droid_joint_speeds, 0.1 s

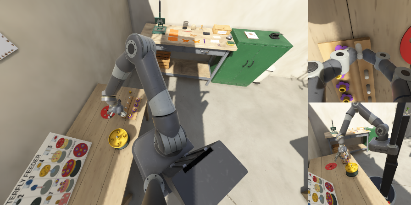R joints 12 49 39 118 -69 40 20, 494 166 115, 1 0 -100, 79 62 0, 5, tips 0 -15 175, 30 109 169, 0 13 178, -30 110 169. Torso joints 867. Base. Camera -1 121 942, 46 -28 -85, -52 -85 0

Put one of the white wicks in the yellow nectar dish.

[-0.22, -0.31, 0.16, 0.38, 0.07, -0.05, 0.48, 1.00, 0.000, 0.000, 0.000, 0.000, -0.032, 0.018, 0.000, 0.000, 0.000, 0.000, 0.000, 0.000, -0.002, 0.000, 0.000, 0.00]
